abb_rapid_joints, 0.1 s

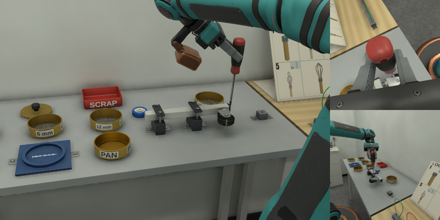R joints -32 -18 116 -44 109 -61, 404 45 251, 0 -77 -64, -100 2 -2, 32. Camera -563 258 576, 89 -2 -46, -1 -100 2
MoveAbsJ [-32.4,-18.4,115.7,-43.6,109.3,-61.1], vmax, fine, tool0;
g_MoveTo 32.5;

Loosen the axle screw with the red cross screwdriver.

MoveAbsJ [-33.9,-18.2,116.1,-44.5,110.7,-61.9], vmax, fine, tool0;
g_MoveTo 0.0;
